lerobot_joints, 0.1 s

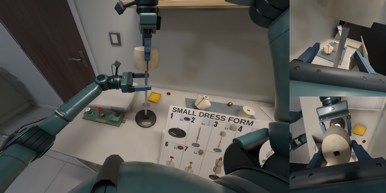R joints 131 24 -111 73 -54 99 146, 492 -138 424, 0 0 -100, 98 -19 0, 74. L joints 62 11 -59 71 136 -54 104, 491 -146 294, -20 -98 -1, -98 20 -1, 96. Torso joints 411. Base. Head -16 41. Camera 110 -23 547, 72 -21 -66, -28 -96 0
{"right_j1.pos": 131.4, "right_j2.pos": 23.7, "right_j3.pos": -110.8, "right_j4.pos": 73.2, "right_j5.pos": -53.8, "right_j6.pos": 99.0, "right_j7.pos": 146.2, "right_grip.pos": 67, "left_j1.pos": 61.5, "left_j2.pos": 10.6, "left_j3.pos": -59.2, "left_j4.pos": 70.7, "left_j5.pos": 135.6, "left_j6.pos": -54.1, "left_j7.pos": 104.1, "left_grip.pos": 87, "t1.pos": 410.8, "forward.pos": 0.0, "left.pos": 0.0, "turn_left.pos": 0.0, "pan.pos": -16.0, "tilt.pos": 41.2}

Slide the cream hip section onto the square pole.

{"right_j1.pos": 130.2, "right_j2.pos": 25.0, "right_j3.pos": -111.3, "right_j4.pos": 76.6, "right_j5.pos": -54.8, "right_j6.pos": 96.4, "right_j7.pos": 147.5, "right_grip.pos": 58, "left_j1.pos": 61.5, "left_j2.pos": 10.6, "left_j3.pos": -59.2, "left_j4.pos": 70.7, "left_j5.pos": 135.6, "left_j6.pos": -54.1, "left_j7.pos": 104.1, "left_grip.pos": 87, "t1.pos": 410.8, "forward.pos": 0.0, "left.pos": 0.0, "turn_left.pos": 0.0, "pan.pos": -16.0, "tilt.pos": 41.2}
